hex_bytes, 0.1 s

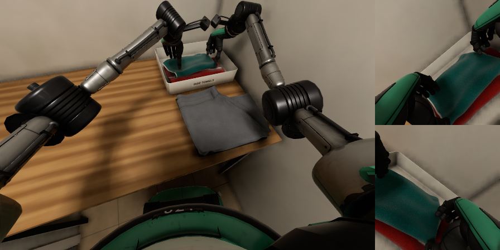R 130 346 607, -7 100 -2, -37 -1 93, 57, tips 15 11 124, 21 82 125, 4 83 125, -13 83 122, -28 85 109. L -34 330 534, 5 100 8, 18 7 -98, 57, tips 15 -11 125, 21 -83 125, 4 -83 126, -13 -83 122, -28 -86 110. Base. Head -7 49. Camera 433, 2 86 52, 100 -2 0

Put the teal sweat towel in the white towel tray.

8047FA82282C8037E567E800800800800800800800800800800800800800800800800800800800800800683800800800800800800800800800800800800800800800800800800800800
